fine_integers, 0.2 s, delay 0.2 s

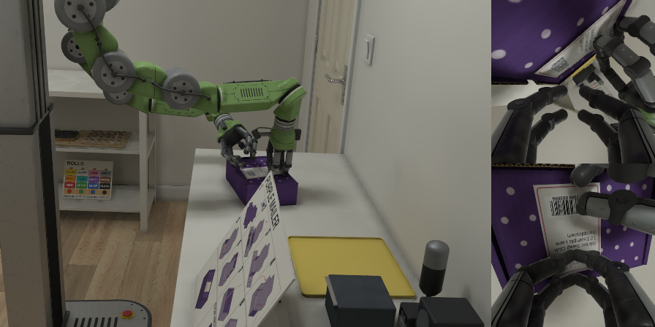R 604 -26 82, -3 26 -96, -11 96 26, 0, tips 19 -3 143, 18 5 145, -18 6 145, -18 -3 144. L 504 -34 121, 30 -89 -34, 76 1 65, 14, tips 18 15 146, 18 -15 147, -18 -15 146, -18 14 146. Base. Camera 305 -1625 689, 12 93 -34, 99 -11 5
60379,-2578,8204,1831,-30982,-4153,0,1881,-299,14311,1842,545,14507,-1842,560,14479,-1842,-327,14353,50429,-3433,12053,16292,10276,-3277,1415,1841,1487,14626,1842,-1528,14659,-1842,-1479,14625,-1842,1445,14624,0,0,0

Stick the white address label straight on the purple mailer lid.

60246,-2669,8893,1794,-30955,-4042,0,1802,2443,12470,1842,-3891,11006,-1842,-3641,11142,-1842,3506,11223,47946,3735,14660,16357,9705,-2504,2971,1841,2286,14626,1842,-2328,14659,-1842,-2280,14625,-1842,2345,14624,1,9,2
